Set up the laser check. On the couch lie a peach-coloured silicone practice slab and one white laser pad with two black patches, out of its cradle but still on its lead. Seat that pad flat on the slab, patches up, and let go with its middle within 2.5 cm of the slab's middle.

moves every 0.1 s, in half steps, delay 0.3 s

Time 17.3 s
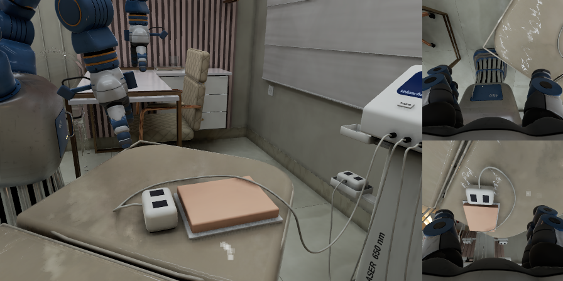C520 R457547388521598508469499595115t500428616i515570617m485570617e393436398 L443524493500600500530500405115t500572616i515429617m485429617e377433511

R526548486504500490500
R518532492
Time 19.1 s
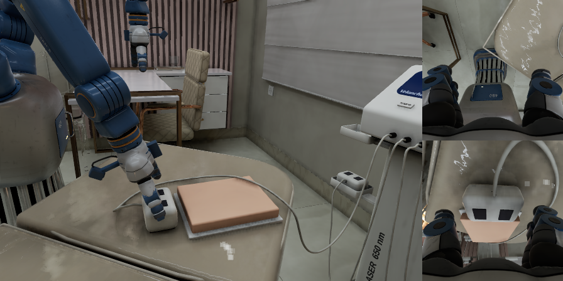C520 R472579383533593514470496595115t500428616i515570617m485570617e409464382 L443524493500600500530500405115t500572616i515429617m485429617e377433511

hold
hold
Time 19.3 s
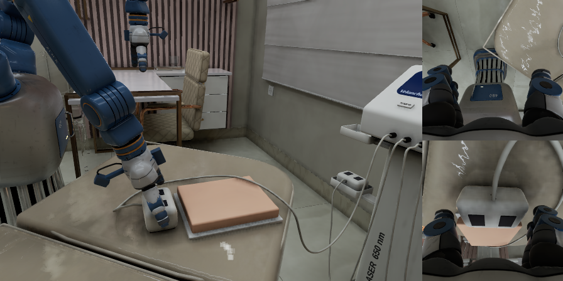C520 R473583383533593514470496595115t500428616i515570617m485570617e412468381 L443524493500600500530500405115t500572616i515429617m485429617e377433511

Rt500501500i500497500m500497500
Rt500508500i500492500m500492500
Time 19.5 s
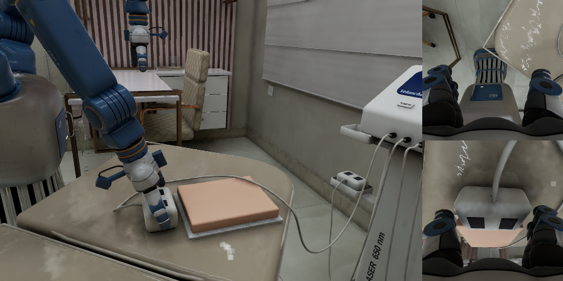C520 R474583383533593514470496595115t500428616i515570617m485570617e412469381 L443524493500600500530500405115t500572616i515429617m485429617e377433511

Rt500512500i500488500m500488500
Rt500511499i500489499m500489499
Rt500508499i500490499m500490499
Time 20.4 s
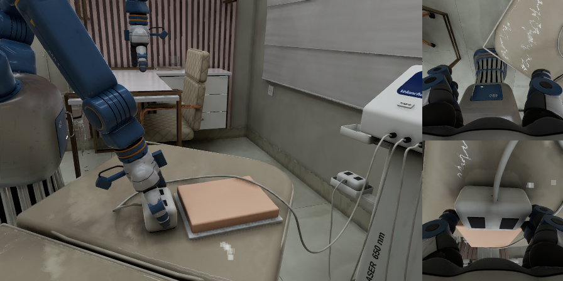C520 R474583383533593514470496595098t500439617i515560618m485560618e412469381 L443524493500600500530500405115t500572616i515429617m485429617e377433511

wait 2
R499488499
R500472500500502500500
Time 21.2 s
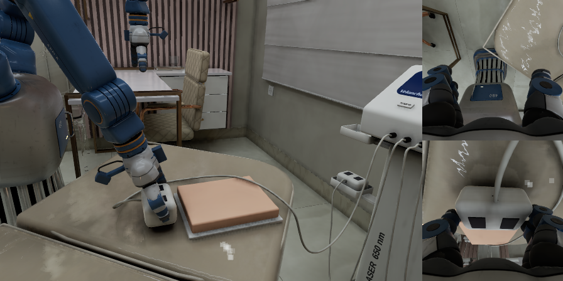C520 R474577383533593514472496596096t500441617i515559618m485559618e411464383 L443524493500600500530500405115t500572616i515429617m485429617e377433511

R510446504500534503500
R516446504500536503500
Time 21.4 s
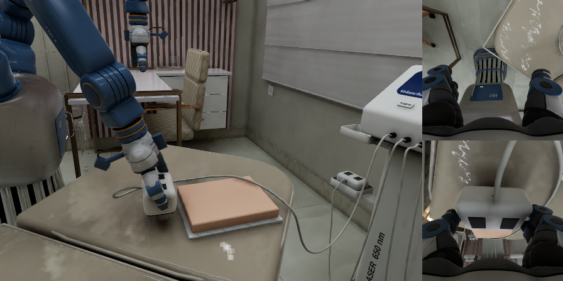C520 R474572383534593512478496598096t500441617i515559618m485559618e410461385 L443524493500600500530500405115t500572616i515429617m485429617e377433511

R523450508501536501500
R530454509500536500500
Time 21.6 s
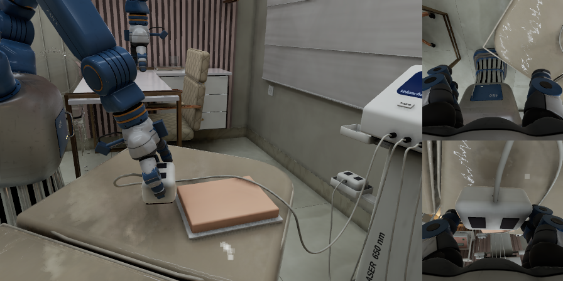C520 R475566384535593508491495599096t500441617i515559618m485559618e409455389 L443524493500600500530500405115t500572616i515429617m485429617e377433511

R537466510500536503500e528490570
R547476511500536503500
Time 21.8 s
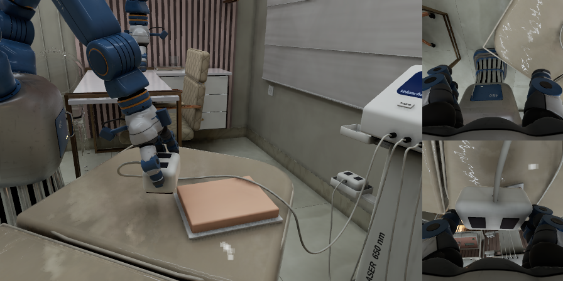C520 R478559385535594502508495600096t500441617i515559618m485559618e410449398 L443524493500600500530500405115t500572616i515429617m485429617e377433511

R550490514499536501500
R551500512499536501500
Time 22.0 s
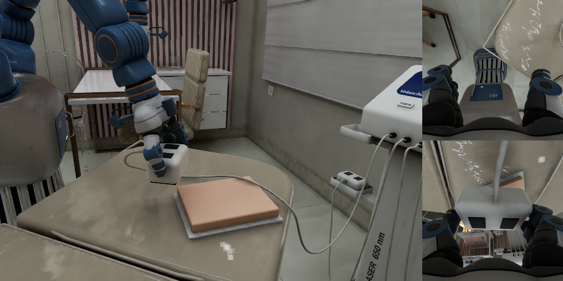C520 R482555386534594497522495597096t500441617i515559618m485559618e413448405 L443524493500600500530500405115t500572616i515429617m485429617e377433511

R550510514500536503500
R550516514501536501500
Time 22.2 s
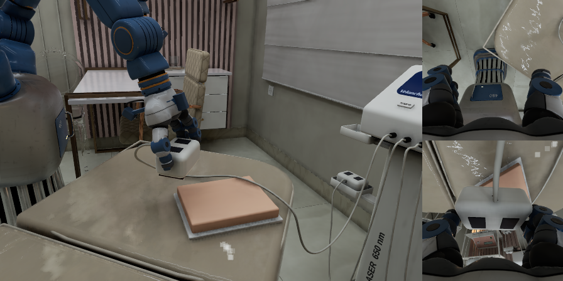C520 R487554387533594493535495593096t500441617i515559618m485559618e417450412 L443524493500600500530500405115t500572616i515429617m485429617e377433511

R547522514500536500500
R544528511499536501500
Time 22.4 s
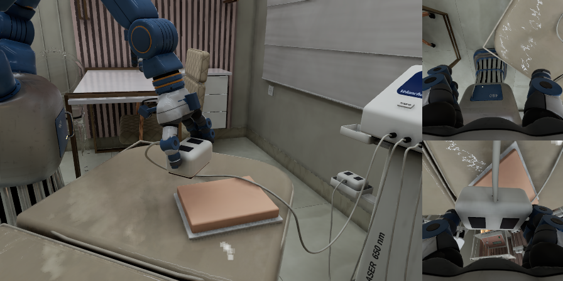C520 R493555389530595488548496588096t500441617i515559618m485559618e422454419 L443524493500600500530500405115t500572616i515429617m485429617e377433511

R541532511499534501500
R539536511499534501500
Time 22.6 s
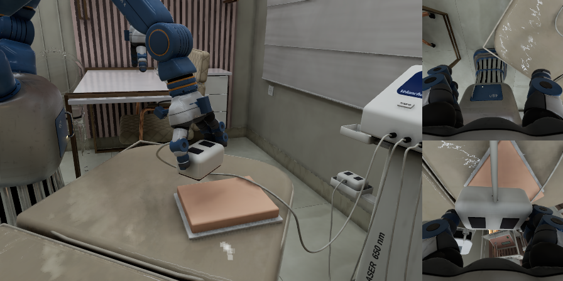C520 R498557390528595485559496580096t500441617i516559618m485559618e426460424 L443524493500600500530500405115t500572616i515429617m485429617e377433511

R534542510500526500500
R527548509500518500500
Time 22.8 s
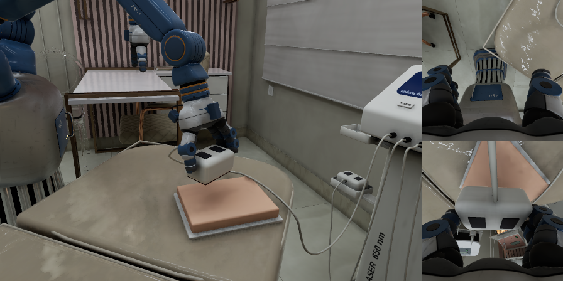C520 R502560391525595481567497574096t500441617i516559618m485559618e428463427 L443524493500600500530500405115t500572616i515429617m485429617e377433511

R516540504
R507526501
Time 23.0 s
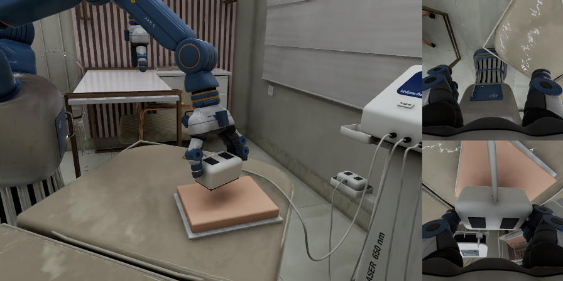C520 R506564393522595478576497565096t500441617i516559618m485559618e432471430 L443524493500600500530500405115t500572616i515429617m485429617e377433511

R501510501 L497498500
hold
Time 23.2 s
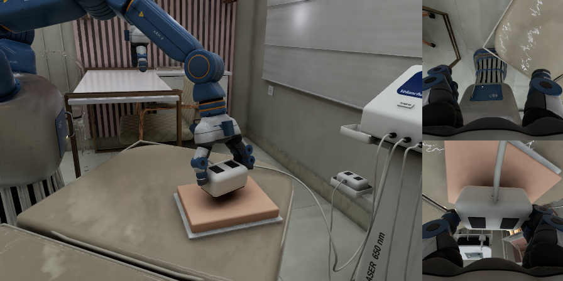C520 R509571393521595477579498561096t500441617i516559618m485559618e435481431 L443524493500600500530500405115t500572616i515429617m485429617e377433511

R499498499
hold
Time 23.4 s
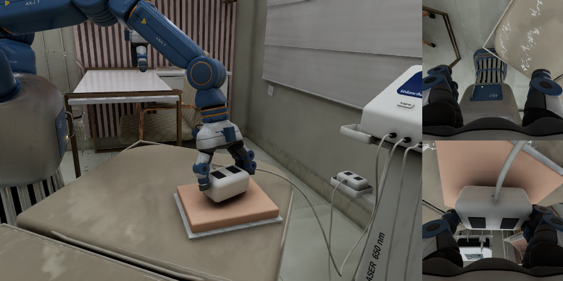C520 R510572393521595477579497561096t500441617i515559618m485559618e435482431 L443524493500600500530500405115t500572616i515429617m485429617e377433511

hold
hold
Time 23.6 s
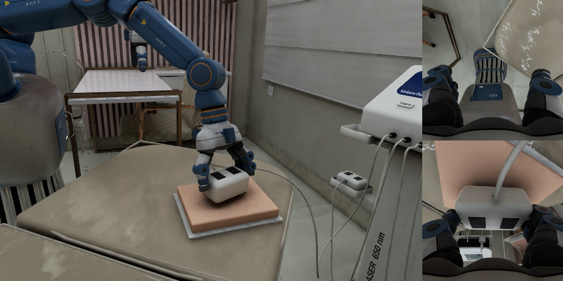C520 R509572394521595477579497561096t500441617i515559618m485559618e435483431 L443524493500600500530500405115t500572616i515429617m485429617e377433511

hold
R499496499
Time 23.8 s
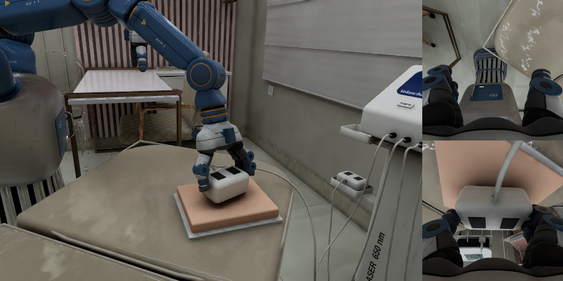C520 R509572393521595477579497561096t500441617i515559618m485559618e435483431 L443524493500600500530500405115t500572616i515429617m485429617e377433511

hold
hold
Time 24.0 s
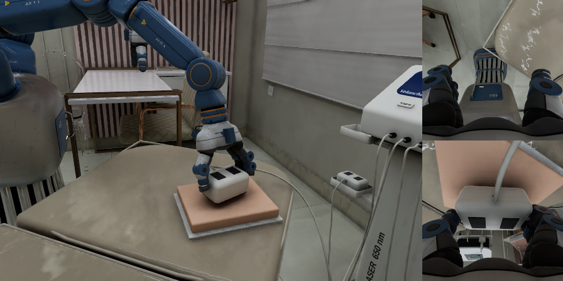C520 R509572393521595477579497561096t500441617i515559618m485559618e435483431 L443524493500600500530500405115t500572616i515429617m485429617e377433511

R499498501
hold
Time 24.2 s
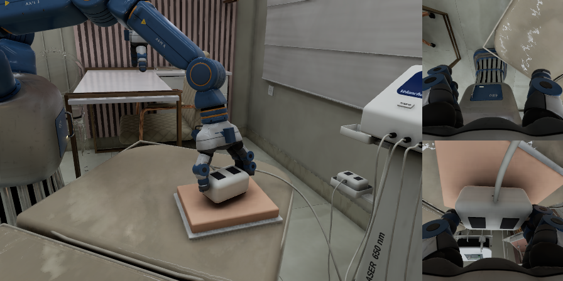C520 R509572393521595477579497561096t500441617i515559618m485559618e435482431 L443524493500600500530500405115t500572616i515429617m485429617e377433511

hold
hold
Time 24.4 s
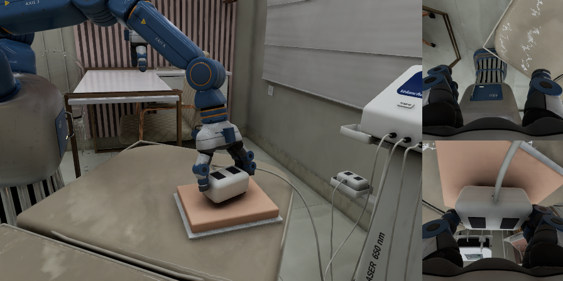C520 R509572393521595477579497561096t500441617i515559618m485559618e435482431 L443524493500600500530500405115t500572616i515429617m485429617e377433511

hold
hold
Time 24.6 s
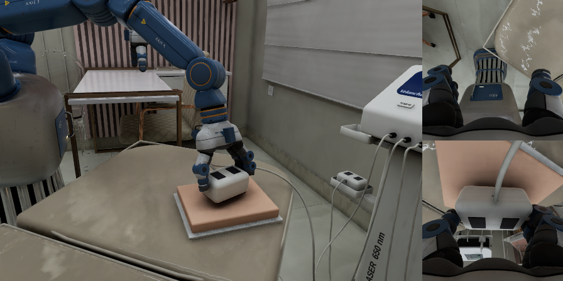C520 R509572393521595477579497561096t500441617i515559618m485559618e435482431 L443524493500600500530500405115t500572616i515429617m485429617e377433511

hold
hold
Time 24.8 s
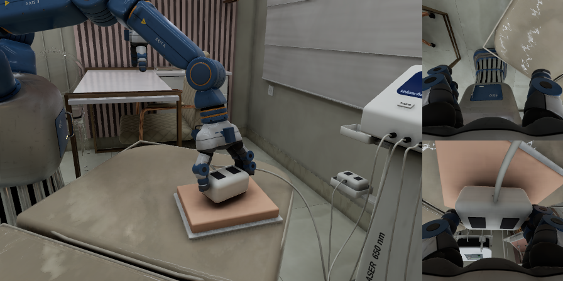C520 R509572393521595477579497561096t500441617i515559618m485559618e435482431 L443524493500600500530500405115t500572616i515429617m485429617e377433511

hold
hold
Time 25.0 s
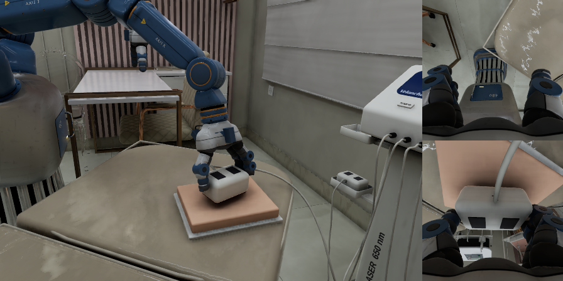C520 R509572393521595477579497561096t500441617i515559618m485559618e435482431 L443524493500600500530500405115t500572616i515429617m485429617e377433511

hold
hold
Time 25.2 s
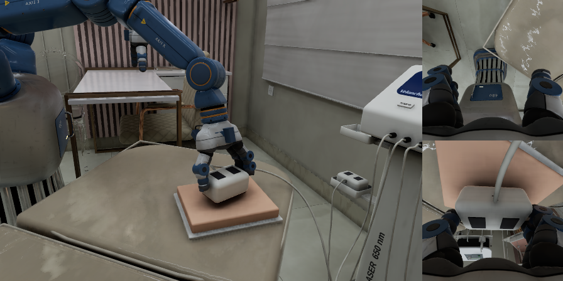C520 R509572393521595477579497561096t500441617i515559618m485559618e435482431 L443524493500600500530500405115t500572616i515429617m485429617e377433511

hold
hold
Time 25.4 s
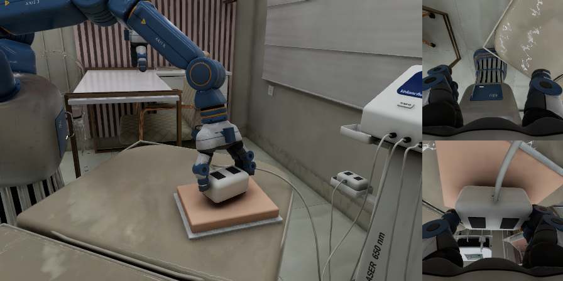C520 R509572393521595477579497561096t500441617i515559618m485559618e435482431 L443524493500600500530500405115t500572616i515429617m485429617e377433511

hold
hold
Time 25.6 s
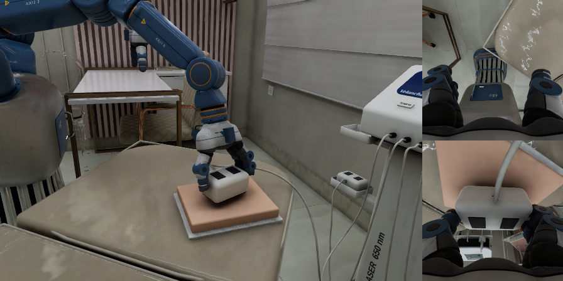C520 R509572393521595477579497561096t500441617i515559618m485559618e435482431 L443524493500600500530500405115t500572616i515429617m485429617e377433511

hold
hold
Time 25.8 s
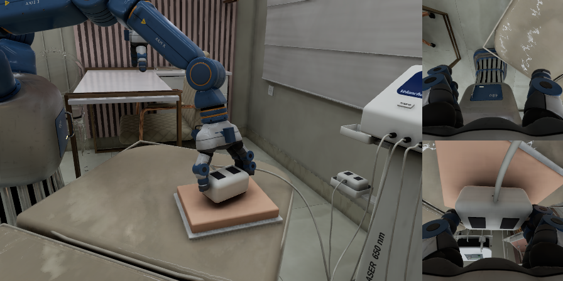C520 R509572393521595477579497561096t500441617i515559618m485559618e435482431 L443524493500600500530500405115t500572616i515429617m485429617e377433511

hold
hold
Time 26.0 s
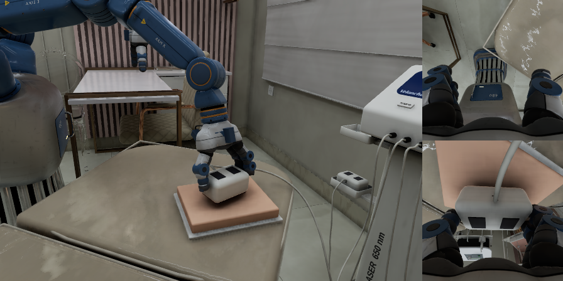C520 R509572393521595477579497561096t500441617i515559618m485559618e435482431 L443524493500600500530500405115t500572616i515429617m485429617e377433511

hold
hold
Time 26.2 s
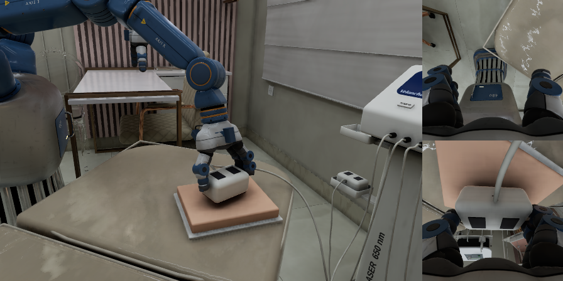C520 R509572393521595477579497561096t500441617i515559618m485559618e435482431 L443524493500600500530500405115t500572616i515429617m485429617e377433511

hold
hold
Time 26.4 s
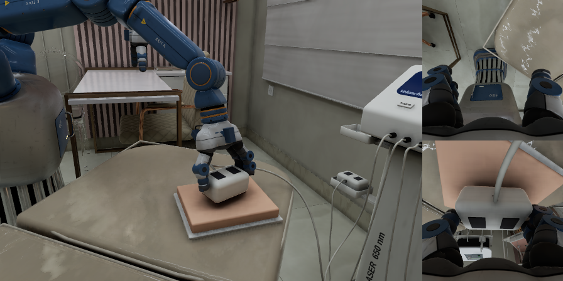C520 R509572393521595477579497561096t500441617i515559618m485559618e435482431 L443524493500600500530500405115t500572616i515429617m485429617e377433511

hold
hold
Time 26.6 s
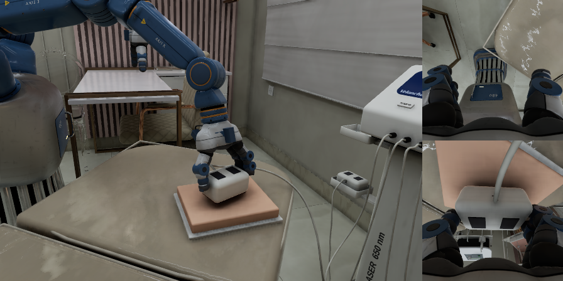C520 R509572393521595477579497561096t500441617i515559618m485559618e435482431 L443524493500600500530500405115t500572616i515429617m485429617e377433511

hold
hold
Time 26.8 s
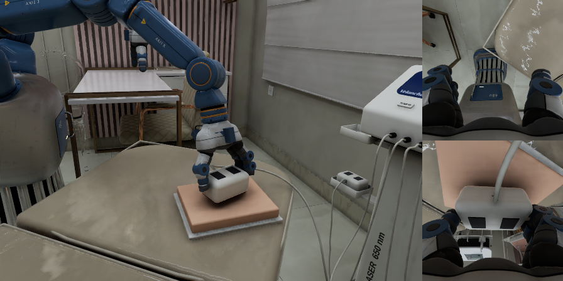C520 R509572393521595477579497561096t500441617i515559618m485559618e435482431 L443524493500600500530500405115t500572616i515429617m485429617e377433511

hold
hold
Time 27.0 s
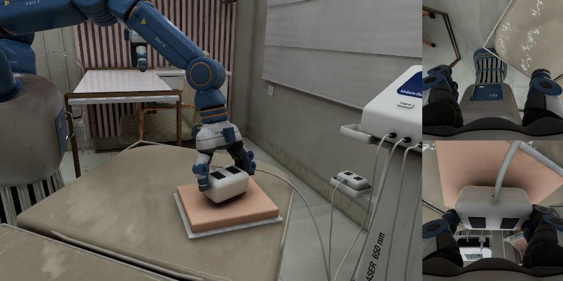C520 R509572393521595477579497561096t500441617i515559618m485559618e435482431 L443524493500600500530500405115t500572616i515429617m485429617e377433511

hold
hold
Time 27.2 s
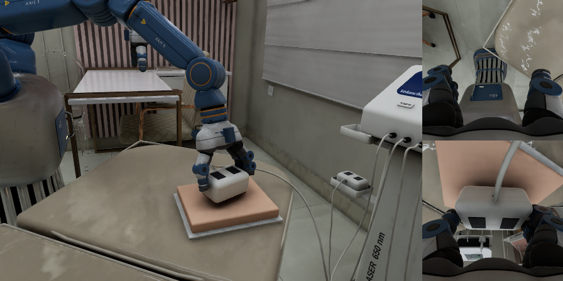C520 R509572393521595477579497561096t500441617i515559618m485559618e435482431 L443524493500600500530500405115t500572616i515429617m485429617e377433511

hold
hold
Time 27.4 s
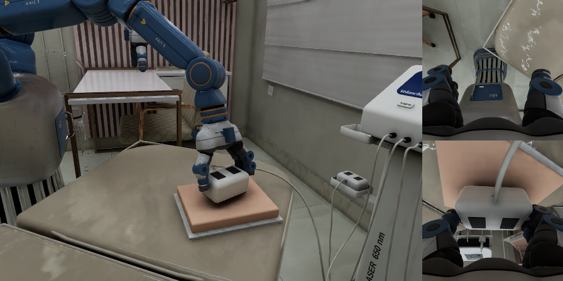C520 R509572393521595477579497561096t500441617i515559618m485559618e435482431 L443524493500600500530500405115t500572616i515429617m485429617e377433511

Ri499489501m499490501
hold
